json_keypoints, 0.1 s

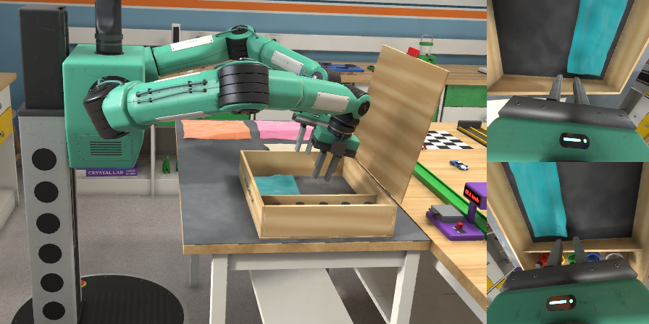R 608 -287 106, -25 9 -96, 97 -2 -25, 22. L 612 -64 105, -26 -8 -96, -97 1 26, 22. Base. Camera 175 -1674 628, 15 93 -33, 99 -14 5
{"right": {"points": [637.2, -298.2, 221.9, 587.1, -286.5, 111.4, 628.1, -287.3, 100.8]}, "left": {"points": [642.2, -54.7, 221.0, 591.1, -64.2, 110.7, 632.0, -64.6, 99.9]}, "base": [0.0, 0.0, 0.000]}

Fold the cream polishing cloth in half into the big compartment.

{"right": {"points": [643.0, -285.1, 252.6, 592.1, -273.6, 142.0, 638.1, -274.4, 130.9]}, "left": {"points": [647.5, -42.1, 251.2, 595.8, -52.2, 140.8, 641.8, -52.7, 129.4]}, "base": [-0.1, -0.1, 0.000]}
